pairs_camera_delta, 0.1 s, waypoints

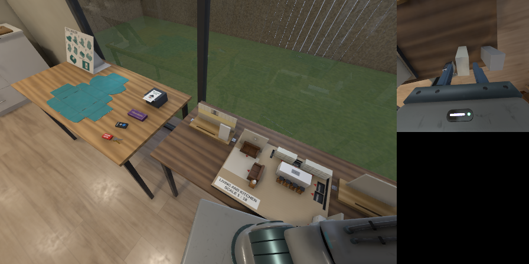R 711 451 455, 0 62 78, 74 53 -42, 47. Base. Camera 777, 0 -63 -78

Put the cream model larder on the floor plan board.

position x=+0 y=+16 z=+19 rotation rx=+0.0 ry=+0.0 rz=+0.0 | base forward=+0 left=+0 turn_left=+0.0
